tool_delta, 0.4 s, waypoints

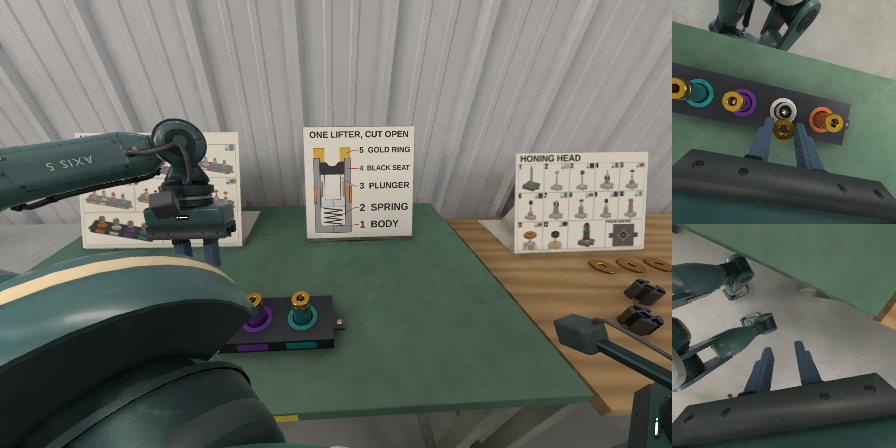R 248 319 38, 0 100 1, 78 0 62, 30. L -220 276 260, 1 94 -34, -100 0 -5, 28. Base. Head 42 33. Camera 384, 0 55 84, 100 0 0

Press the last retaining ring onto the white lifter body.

R500500499500501499500 L515500513500500500472 B500500500 E496500
